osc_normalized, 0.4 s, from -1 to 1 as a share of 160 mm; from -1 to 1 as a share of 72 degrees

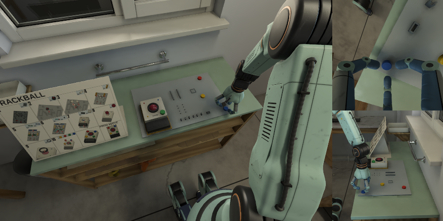R 384 -251 29, -1 1 -100, 100 -2 -1, 38, tips 0 -27 133, 24 13 132, -23 13 133. Base. Head -17 57. Camera 46 189 698, 52 -16 -84, -30 -95 0

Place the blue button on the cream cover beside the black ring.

[0.004, -0.009, -0.027, -0.001, 0.001, 0.003, 0.46, 0.000, 0.000, 0.000, 0.000, 0.000, 0.000, 0.000, 0.000, 0.000, 0.000, 0.000, 0.000, 0.000, 0.000]
